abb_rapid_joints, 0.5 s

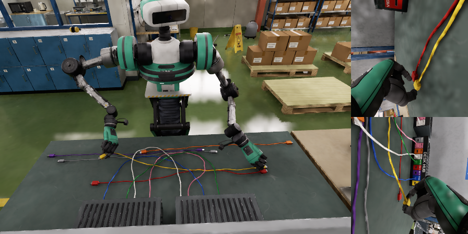R joints 30 83 -73 129 -16 -49 42, 400 -325 86, 45 -54 -71, 77 64 0, 7, tips 15 32 124, 16 63 126, 7 45 63, -10 44 55, -22 42 51. L joints 0 34 -11 98 -21 -65 15, 456 452 29, -5 72 -70, -100 -6 0, 12, tips 15 -28 123, 16 -66 124, 6 -43 73, -10 -40 65, -21 -39 59. Torso joints 337. Base. Camera 1079 38 795, -81 0 -59, 2 100 -3
T_ROB_R: MoveAbsJ [29.9,83.4,-73.3,129.3,-15.5,-49.2,42.0], vmax, fine, tool0;
T_ROB_R: g_MoveTo 6.5;
T_ROB_R: Set_thumb [15.3,32.4,124.3];
T_ROB_R: Set_index [16.0,62.9,125.7];
T_ROB_R: Set_middle [6.9,44.9,62.6];
T_ROB_R: Set_ring [-10.0,43.5,55.4];
T_ROB_R: Set_little [-21.7,41.8,50.8];
T_ROB_L: MoveAbsJ [-0.5,33.6,-10.9,98.2,-20.9,-65.0,14.7], vmax, fine, tool0;
T_ROB_L: g_MoveTo 12.2;
T_ROB_L: Set_thumb [15.3,-27.6,123.2];
T_ROB_L: Set_index [15.9,-66.3,124.1];
T_ROB_L: Set_middle [6.4,-43.3,73.2];
T_ROB_L: Set_ring [-9.9,-40.3,65.1];
T_ROB_L: Set_little [-21.3,-39.1,58.9];
Set_torso [337.4];
Set_base [0.0,0.0,0.0];

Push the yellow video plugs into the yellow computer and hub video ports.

T_ROB_R: MoveAbsJ [30.1,83.1,-73.2,129.2,-15.1,-49.3,41.5], vmax, fine, tool0;
T_ROB_R: g_MoveTo 0.0;
T_ROB_R: Set_thumb [16.7,46.7,120.2];
T_ROB_R: Set_index [17.8,49.0,121.4];
T_ROB_R: Set_middle [6.9,44.4,63.0];
T_ROB_R: Set_ring [-10.3,42.9,55.7];
T_ROB_R: Set_little [-21.2,41.7,51.1];
T_ROB_L: MoveAbsJ [-1.9,33.0,-11.3,96.6,-22.6,-62.7,16.6], vmax, fine, tool0;
T_ROB_L: g_MoveTo 17.8;
T_ROB_L: Set_thumb [14.5,-23.9,124.1];
T_ROB_L: Set_index [15.1,-70.1,125.5];
T_ROB_L: Set_middle [6.4,-43.3,73.6];
T_ROB_L: Set_ring [-9.9,-40.4,65.7];
T_ROB_L: Set_little [-21.5,-38.6,59.4];
